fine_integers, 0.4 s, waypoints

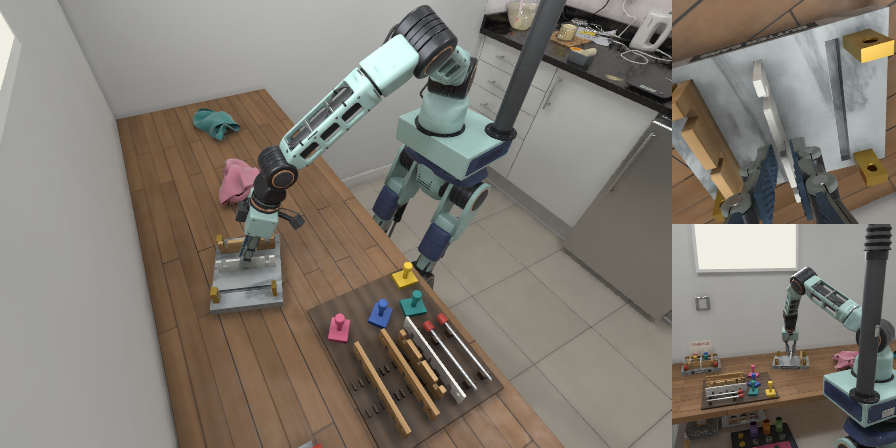R 697 2 77, 33 -18 -93, 48 88 0, 16. Camera 855 566 765, -42 -55 -72, -80 60 2
69672,206,7682,6788,26818,-1381,1596

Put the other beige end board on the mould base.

67475,5871,12289,3399,28057,-1141,2001
